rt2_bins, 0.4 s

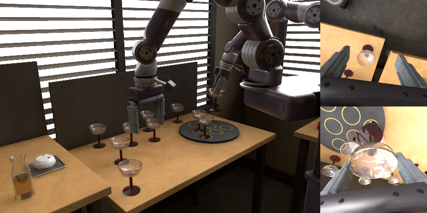R 534 71 274, 13 32 -94, -91 42 1, 88. L 99 576 305, 0 -1 -100, -41 91 -1, 94. Base. Camera -666 801 597, 91 -32 -28, -34 -94 -2

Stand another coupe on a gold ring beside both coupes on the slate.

0 168 106 78 127 128 136 52 129 128 128 128 128 128 0 128 128 128
